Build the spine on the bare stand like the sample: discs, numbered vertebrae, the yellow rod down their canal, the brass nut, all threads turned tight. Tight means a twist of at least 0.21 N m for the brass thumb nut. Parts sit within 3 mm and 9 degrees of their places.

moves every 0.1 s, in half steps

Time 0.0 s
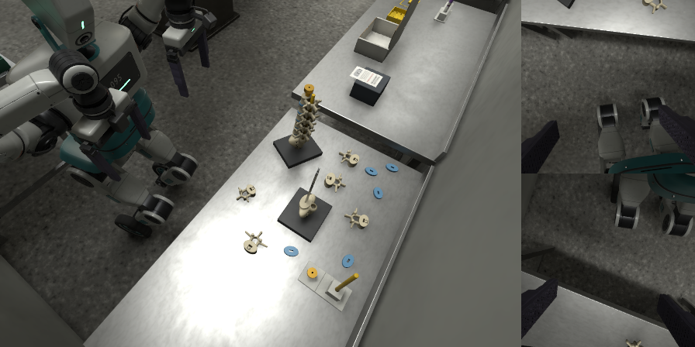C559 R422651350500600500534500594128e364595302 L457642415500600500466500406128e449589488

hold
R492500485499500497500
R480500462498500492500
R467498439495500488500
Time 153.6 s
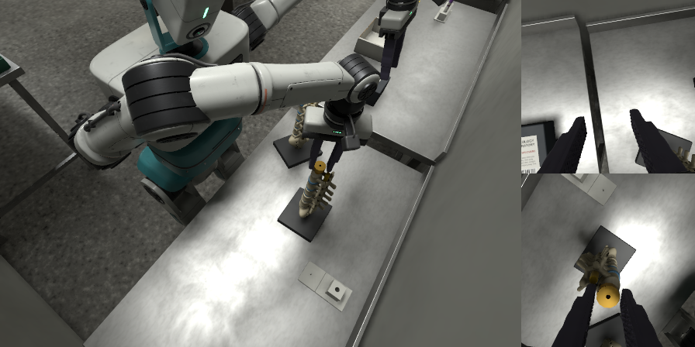C559 R543643340500600500401500516038e477559308 L598630414520597486443500418056e550595483

R500496500
R496478500500496500500
R487458495500486500540e479482497
R459456480500466500540
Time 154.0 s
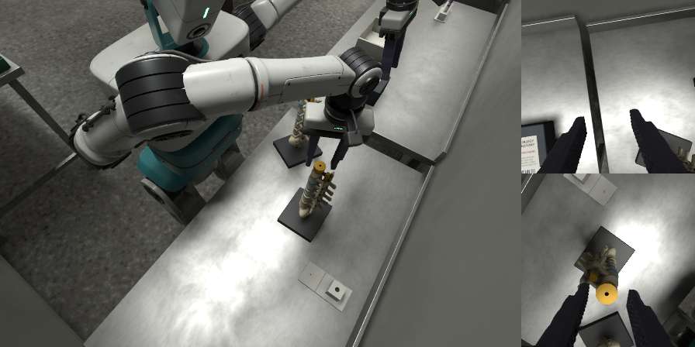C559 R542638339500600500401500512060e475557308 L598630414520597486443500418056e550595483

R429464464500444500530
R411470454500432500500
R408476452499430502500
R416480457499436502500
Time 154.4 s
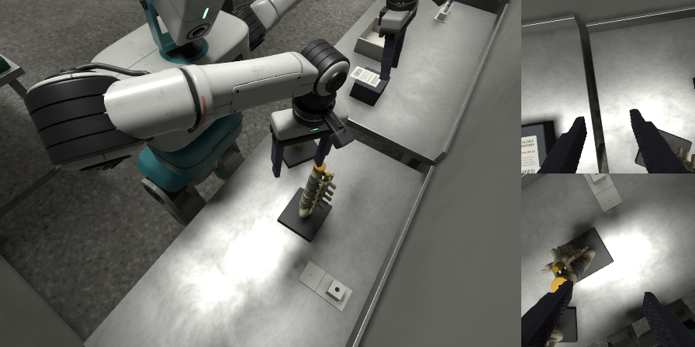C559 R524631330501600500406501465090e459554293 L598630414520597486443500418056e550595483

R429484464501446503500
R443488471499456502500
R457492479499468502500
R476494489499484502500
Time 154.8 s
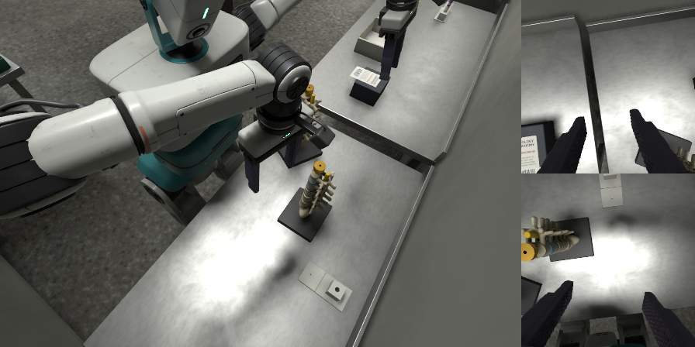C559 R511628324501600500424501435090e447556283 L598630414520597486443500418056e550595483

hold
hold
hold
R539508512502492501460
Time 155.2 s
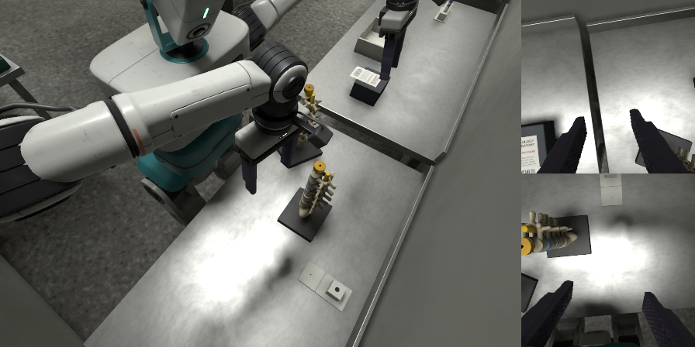C559 R510628324500600500425500433090e447556283 L598630414520597486443500418056e550595483

R576516523502484501460
R594522528500482500460
R594524528498482499460e583518545
R591524529500482500470e578522549
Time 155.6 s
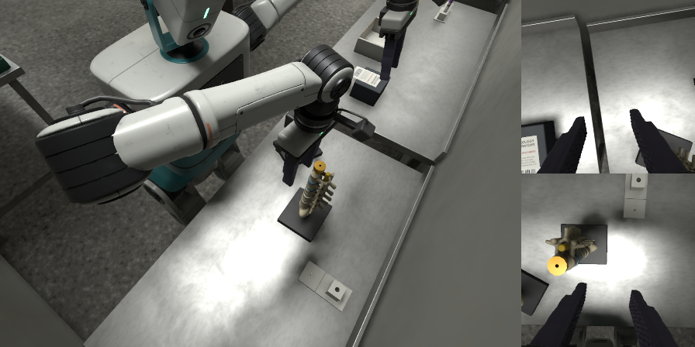C559 R528632329499600500435499424050e465560290 L598630414520597486443500418056e550595483

R588526527501484498500e574530545
R579530522499488497500
R563532518499492497500
R542532514
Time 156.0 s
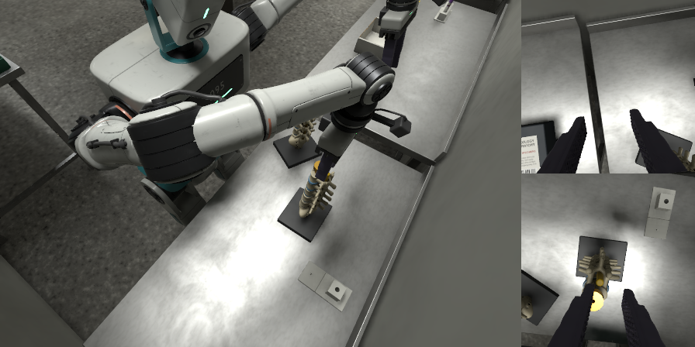C559 R544638334499600500442499419036e479567300 L598630414520597486443500418056e550595483

R527530510501498498500
R513528505
R505524503
R501516503
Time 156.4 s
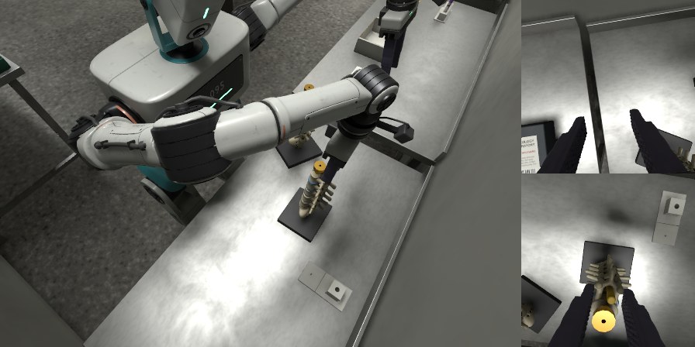C559 R549645336499600500443500418036e483571301 L598630414520597486443500418056e550595483

hold
hold
R500498500500500500476
hold
hold
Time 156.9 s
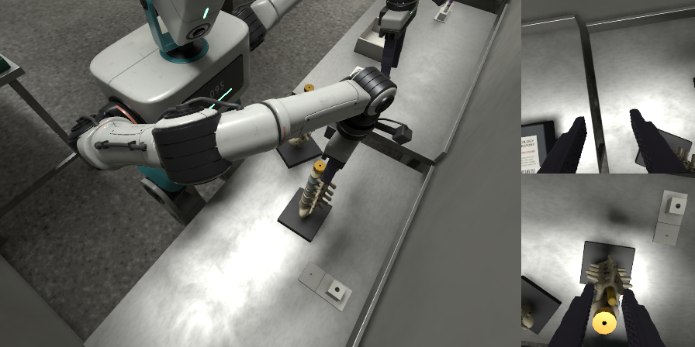C559 R549646336499600500443500418036e483571301 L598630414520597486443500418056e550595483

hold
hold
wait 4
R500500500500500500520
hold
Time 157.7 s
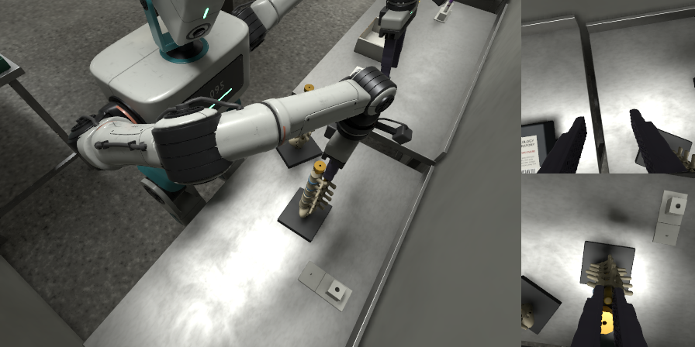C559 R549646336499600500443500418012e483571301 L598630414520597486443500418056e550595483

hold
hold
hold
hold
R501488498
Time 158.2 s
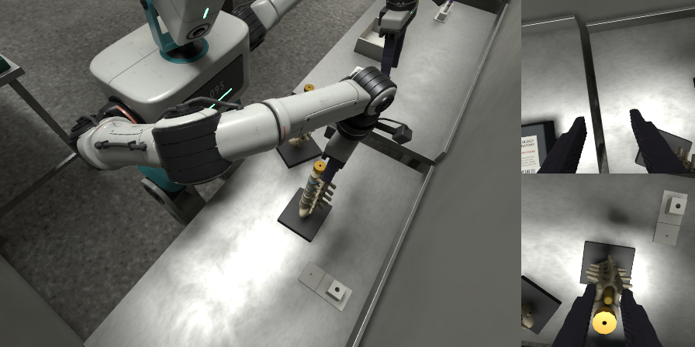C559 R549646336499600500443500418032e483571301 L598630414520597486443500418056e550595483

R501466498
R487450495500500500540
R464446487500500500540
R440452476500500500540
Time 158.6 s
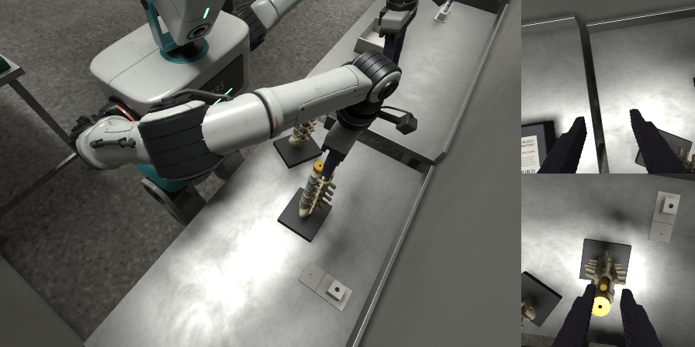C559 R546636334500600500443500418032e479566300 L598630414520597486443500418056e550595483

R418462471500500500540
R405472469500500500540
R401480469500500500539e415472451
R400486471
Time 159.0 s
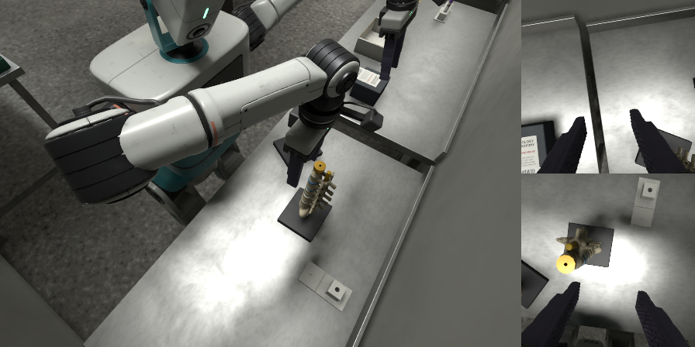C559 R526629328501600500443501418072e461559288 L598630414520597486443500418056e550595483

R401492469
R425498475
R465500490
hold
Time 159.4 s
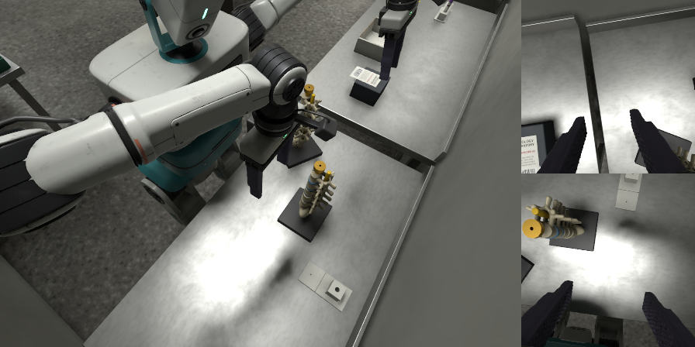C559 R510628323501600500443501418090e447559281 L598630414520597486443500418056e550595483

hold
hold
hold
hold
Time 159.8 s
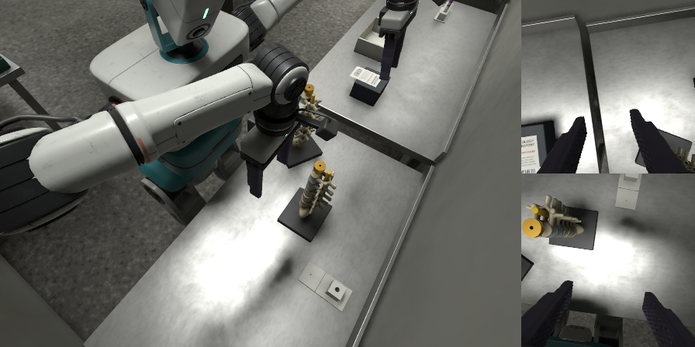C559 R510628323500600500443500418090e448559281 L598630414520597486443500418056e550595483

hold
hold
hold
hold
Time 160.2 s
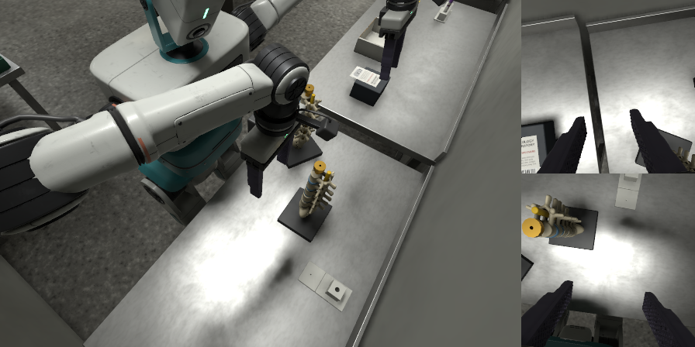C559 R510628323500600500443500418090e448559281 L598630414520597486443500418056e550595483

hold
hold
hold
hold
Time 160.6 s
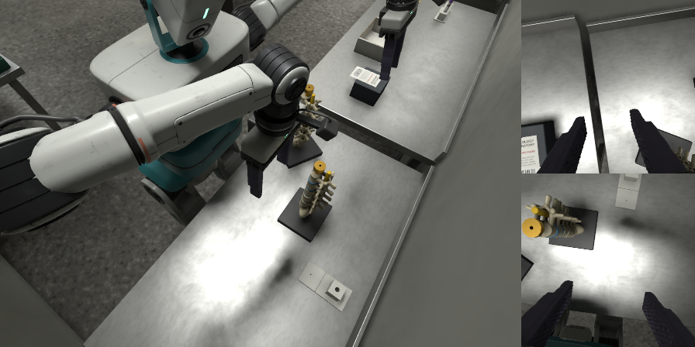C559 R510628323500600500443500418090e448559281 L598630414520597486443500418056e550595483

done
